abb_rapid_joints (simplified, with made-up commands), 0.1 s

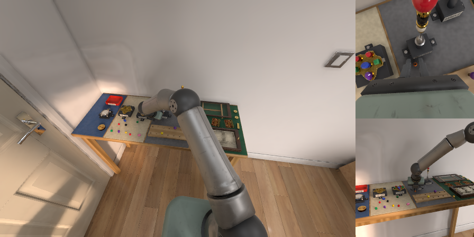R joints -30 61 19 76 -66 45 -78, 618 386 24, 49 -13 -86, -26 -96 0, 20. Torso joints 536. Camera 10 162 742, 65 10 -76, 15 -99 0
MoveAbsJ [-30.2,61.0,19.1,76.0,-65.8,44.9,-78.3], v10, fine, tool0;
g_MoveTo 19.9;
Set_torso [536.0];

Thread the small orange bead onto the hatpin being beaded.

MoveAbsJ [-30.4,61.7,18.7,75.7,-66.2,44.5,-77.8], v60, fine, tool0;
